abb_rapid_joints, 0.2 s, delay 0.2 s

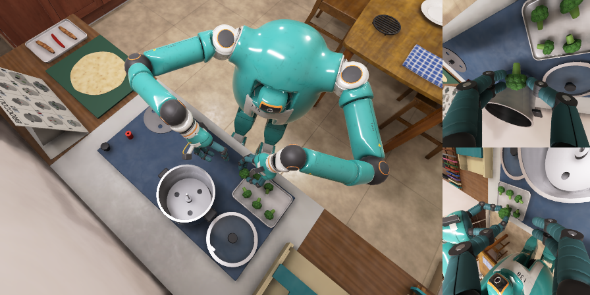R joints 78 69 -41 110 -69 76 -28, 446 -114 262, 4 59 -81, -4 -81 -59, 53, tips 0 -36 145, 12 35 147, -12 35 147. L joints 82 45 -48 109 88 -83 -54, 441 -1 192, 7 -44 -90, 68 68 -28, 33, tips 0 26 145, 12 -24 146, -12 -25 147. Torso joints 467. Base. Camera 731 -32 1028, -39 -10 -92, -33 94 4
T_ROB_R: MoveAbsJ [77.6,68.6,-40.6,109.6,-68.7,76.5,-28.1], vmax, fine, tool0;
T_ROB_R: g_MoveTo 53.3;
T_ROB_R: Set_thumb [0.0,-35.7,145.3];
T_ROB_R: Set_index [11.5,34.5,146.7];
T_ROB_R: Set_middle [-11.5,34.9,146.6];
T_ROB_L: MoveAbsJ [82.0,45.3,-48.4,109.0,87.7,-82.6,-54.4], vmax, fine, tool0;
T_ROB_L: g_MoveTo 33.2;
T_ROB_L: Set_thumb [0.0,25.9,145.0];
T_ROB_L: Set_index [11.5,-24.1,146.4];
T_ROB_L: Set_middle [-11.5,-24.8,146.6];
Set_torso [466.5];
Set_base [0.0,0.0,0.0];

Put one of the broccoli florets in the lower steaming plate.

T_ROB_R: MoveAbsJ [76.3,67.8,-41.1,111.4,-70.0,73.9,-26.6], vmax, fine, tool0;
T_ROB_R: g_MoveTo 53.7;
T_ROB_R: Set_thumb [0.0,-35.9,145.3];
T_ROB_R: Set_index [11.5,34.9,146.7];
T_ROB_R: Set_middle [-11.5,34.6,146.6];
T_ROB_L: MoveAbsJ [87.3,38.3,-49.7,100.8,91.2,-82.2,-94.4], vmax, fine, tool0;
T_ROB_L: g_MoveTo 18.5;
T_ROB_L: Set_thumb [0.0,18.1,143.1];
T_ROB_L: Set_index [11.5,-18.4,145.1];
T_ROB_L: Set_middle [-11.5,-17.9,145.3];
Set_base [0.1,0.1,0.0];
